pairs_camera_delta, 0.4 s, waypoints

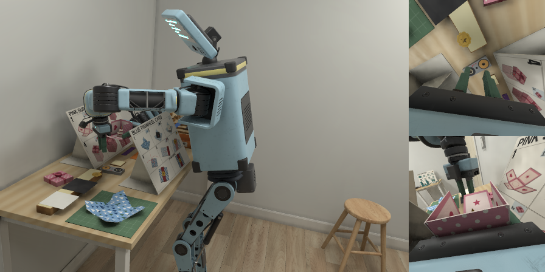R -430 -11 1675, -47 37 -80, -88 -23 41, 79. L -463 56 1548, -2 94 35, -56 -30 77, 30. Base. Camera 727, 11 -94 -32

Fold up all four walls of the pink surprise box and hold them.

R: position x=+0 y=+0 z=+0 grip=-2 | L: position x=+0 y=+0 z=+1 rotation rx=-0.1 ry=+0.0 rz=+0.0 | base forward=-4 left=+21 turn_left=+1.5
